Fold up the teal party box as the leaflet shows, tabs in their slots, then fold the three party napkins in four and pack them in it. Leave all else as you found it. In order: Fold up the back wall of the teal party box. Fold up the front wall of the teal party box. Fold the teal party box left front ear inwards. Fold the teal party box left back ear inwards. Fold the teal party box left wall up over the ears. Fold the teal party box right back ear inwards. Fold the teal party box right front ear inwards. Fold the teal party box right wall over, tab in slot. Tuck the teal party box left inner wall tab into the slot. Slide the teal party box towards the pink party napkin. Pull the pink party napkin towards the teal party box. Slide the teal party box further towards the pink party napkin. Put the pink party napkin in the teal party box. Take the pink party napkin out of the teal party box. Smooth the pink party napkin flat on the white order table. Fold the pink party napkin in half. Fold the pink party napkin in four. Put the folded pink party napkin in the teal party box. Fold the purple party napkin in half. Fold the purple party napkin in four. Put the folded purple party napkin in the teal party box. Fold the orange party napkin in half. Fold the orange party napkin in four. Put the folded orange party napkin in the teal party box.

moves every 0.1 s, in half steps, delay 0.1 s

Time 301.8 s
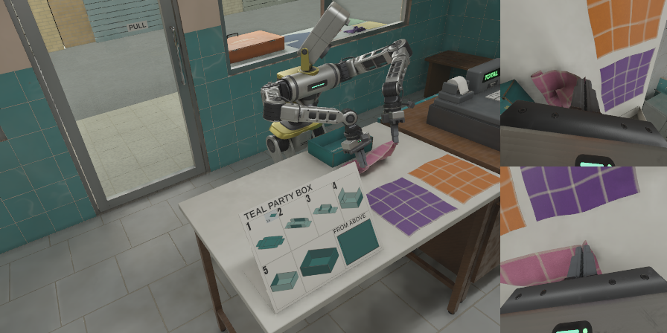C533 R596712558528593478415514450003e511647579 L634700580506593464503464407002e658630663

R513522480 L517538468500508497500
R512524479498500503500 L520538467500506497500
R513524477 L520540467500506497500
R513524480498500503512 L518538471500506497513
R509514489 L510522480
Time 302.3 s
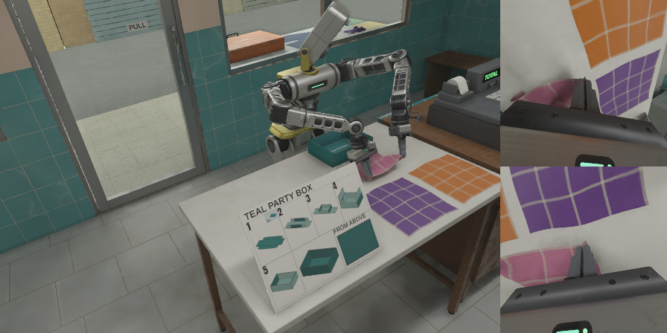C533 R599718552526594476414511449003e517651579 L639711571506593464495464407002e656640656

R504502495500500500528 L505506491500502500526
R501498498 L504498498
R500496497 L503498500501502498503
R496478499500500503500 L504482505504510495500
R488456499501500506506 L503462510506518492503e498476506
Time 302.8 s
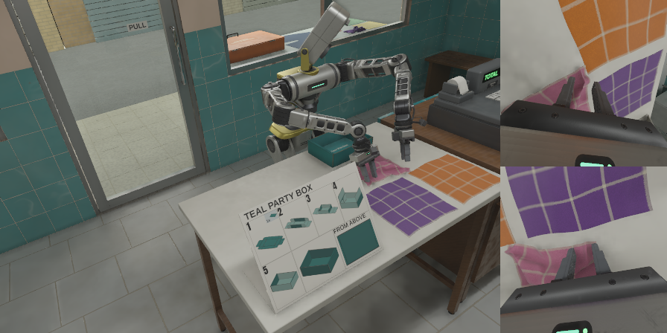C533 R600719550525594476414510449031e517650579 L640712569506593465492465407033e655640656

R487446500501500506500 L505452514507522491500
R486448502502500507500 L503456515507524491500
R475454516504500508500 L496468522507526491500
R462458533505500509500 L487476530507530491500
R453462542507500511500 L482482537510534490500
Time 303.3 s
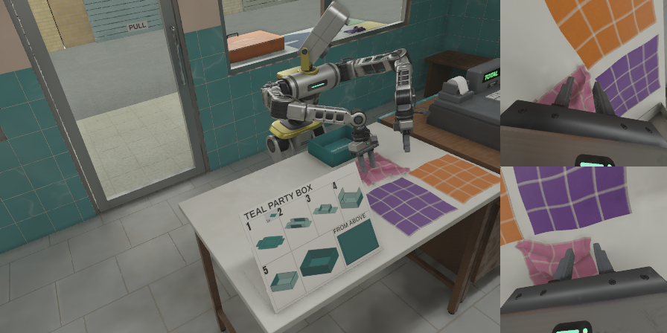C533 R595705553519596478414506449037e513643579 L640702574507595469469473409036e656634659

R453462542508500509500 L483482538510534490500
R454464543508498509500 L482484537510534490500
R454464543509498512500 L482484537509534489500e501476516
R454462543509500512500 L482484537510532490500e501478516
R457464540507500511500 L485482536510532490500e502484514
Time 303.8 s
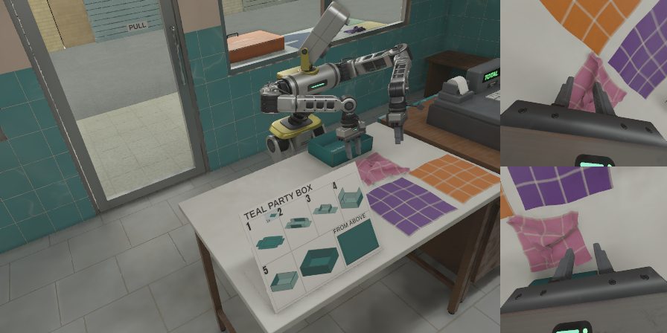C533 R582695564511598485414502449037e504637581 L636697584508597475439485422036e658629664

R473478525505500506500 L483482535510534490500e503486515
L482482537510534490500e502484514
L485484536510534490500
L484484533507530491500
L488492521505518494500
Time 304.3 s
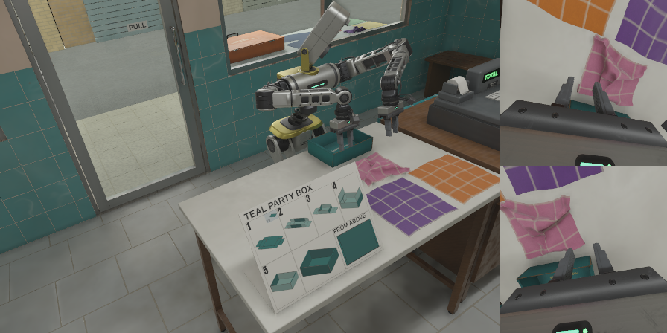C533 R578691569507599488414500449037e502636582 L631692594510598481417498445036e659626667

hold
hold
L501500498502500501500
hold
L500500500
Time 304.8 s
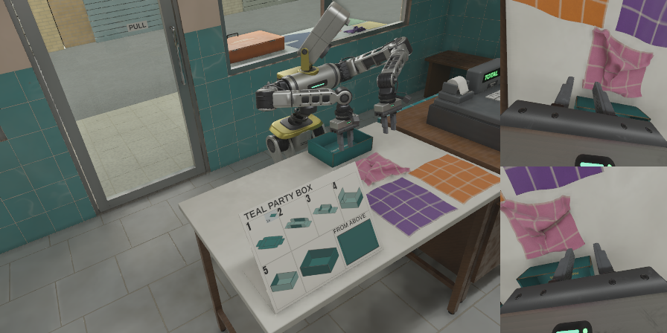C533 R578691569507599488414500449037e502636582 L630691595511598482414500449036e659625667

R503506500 L498506499
R517532501498500499500 L491532493
R536560500 L484560485502500501500
R546576500498500499500e545526491 L480576480503500502500
R546576500497500498500e548524494 L479576478
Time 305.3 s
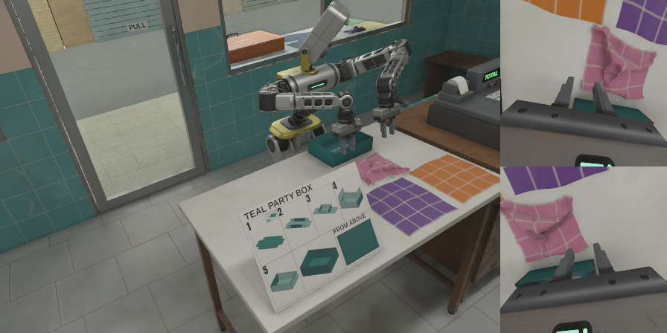C533 R583700569508599488414500449037e508640580 L628700593510598483414500449036e657630662

R544574501 L477574480502500501500
R542572502497500498500 L479572481502500501500e481532465
R528566499 L488566486502500501500e484528472
R514552498 L496554492
R503536500 L500536497
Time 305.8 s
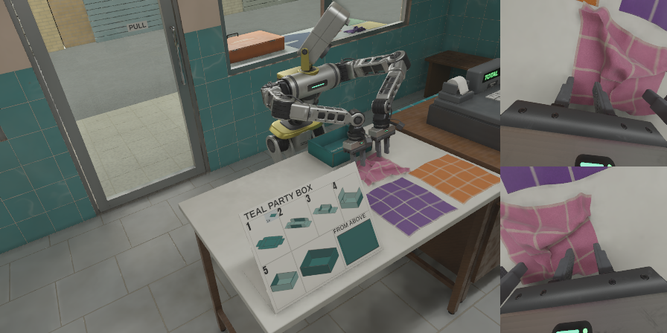C533 R593719569509599486414500449037e518648579 L623719588509598485414500449036e653639654

R500524500 L498524499
R500512500
R500504500
R500502500500500500497
R500502500500500500509 L500502500
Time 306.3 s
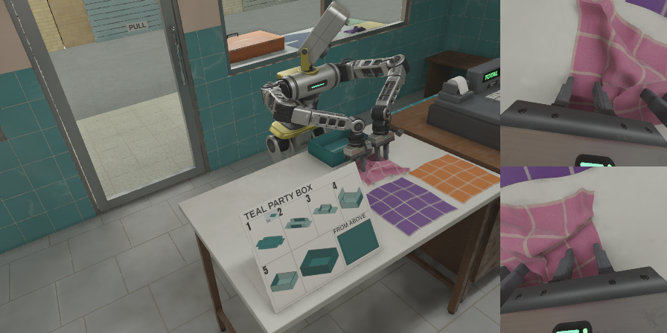C533 R593723569509598485414500449037e519649579 L623723588509598485414500449036e653641653

hold
hold
hold
R503502492 L509502489
R507502485 L517502478
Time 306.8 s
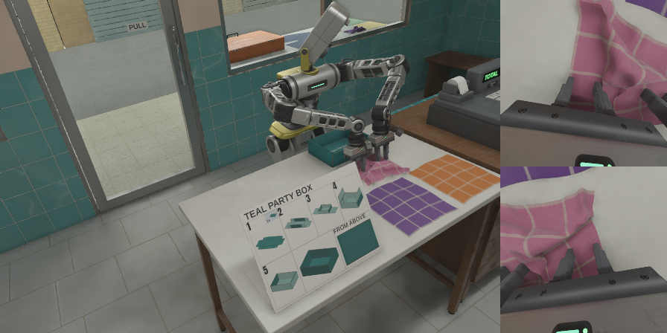C533 R593723568509598485414500449036e519649579 L624723587509598485414500449036e653641653

R509502482 L519502472
R509502482 L519502472
R509502482 L519502472
R509502482 L519502472
R507502481 L518502471
